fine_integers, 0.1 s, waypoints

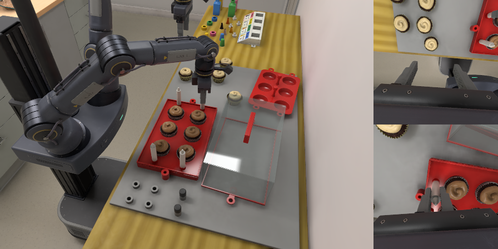R 516 135 96, 0 0 -100, 25 -97 0, 17. L 382 334 261, 0 0 -100, 0 -100 0, 75. Base. Camera 665 -670 800, -18 67 -72, 97 26 0
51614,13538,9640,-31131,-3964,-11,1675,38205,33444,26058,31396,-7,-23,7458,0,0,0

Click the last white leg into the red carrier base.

51587,13485,7899,-31130,-3982,14,0,38274,33467,26051,31362,-194,2,7458,24,22,-3
